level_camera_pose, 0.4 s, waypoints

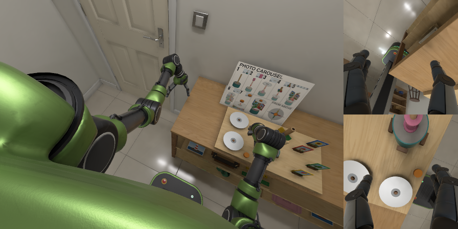R 448 755 257, 27 96 -2, -1 -2 -100, 126, tips 0 -72 146, 12 73 146, -12 73 147. L 41 772 586, -12 95 -28, 98 15 10, 126, tips 0 75 145, 12 -74 147, -12 -74 147. Base. Camera 870, 0 87 49, 100 0 0
R612689314527596498499498400126t500500500i500500500m500500500 L510693397488595472598515510126t500500500i500500500m500500500 B500500500

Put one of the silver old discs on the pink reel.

R592698320525597498502498400126t500497499i500501500m500501499 L510693396
